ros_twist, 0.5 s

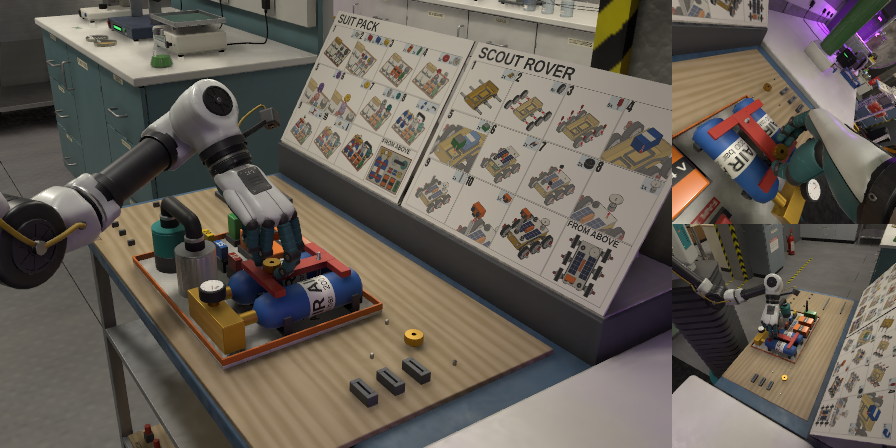R 475 -358 78, 0 0 -100, -26 -97 0, 30, tips 14 24 124, 24 69 125, 6 69 125, -10 41 59, -22 41 54. Base. Camera -265 -833 535, 81 41 -42, 45 -89 0

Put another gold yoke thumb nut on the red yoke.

twist: {linear: {x: 0.001, y: 0.000, z: 0.039}, angular: {x: 0.00, y: 0.00, z: 0.00}}
gripper: {position: 0.030}
thumb: {thumb_x: 0.000, thumb_y: 0.000, thumb_z: 0.000}
index: {index_x: 0.000, index_y: 0.000, index_z: 0.000}
middle: {middle_x: 0.000, middle_y: 0.000, middle_z: 0.000}
ring: {ring_x: 0.000, ring_y: -0.001, ring_z: 0.008}
little: {little_x: -0.001, little_y: 0.000, little_z: 0.004}
cmd_vel: {linear: {x: 0.000, y: 0.000}, angular: {z: 0.000}}
